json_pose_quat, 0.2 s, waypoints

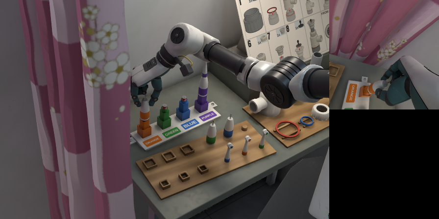R 630 -253 931, 2 1 -100, 70 71 3, 10, tips 17 28 124, 15 62 126, 7 45 69, -10 41 62, -22 41 56. Base. Camera -25 711 1930, 39 -64 -66, -84 -55 4
{"arm": {"position": [0.630, -0.253, 0.931], "rotation": [0.008, 0.379, 0.925, 0.011], "gripper": 0.010, "thumb": [0.017, 0.028, 0.124], "index": [0.015, 0.062, 0.126], "middle": [0.007, 0.045, 0.069], "ring": [-0.010, 0.041, 0.062], "little": [-0.022, 0.041, 0.056]}, "base": [0.000, 0.000, 0.000]}

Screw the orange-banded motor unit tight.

{"arm": {"position": [0.629, -0.253, 0.931], "rotation": [0.007, 0.379, 0.925, 0.010], "gripper": 0.015, "thumb": [0.017, 0.025, 0.124], "index": [0.015, 0.065, 0.125], "middle": [0.007, 0.045, 0.068], "little": [-0.022, 0.041, 0.055]}, "base": [0.001, 0.001, 0.000]}
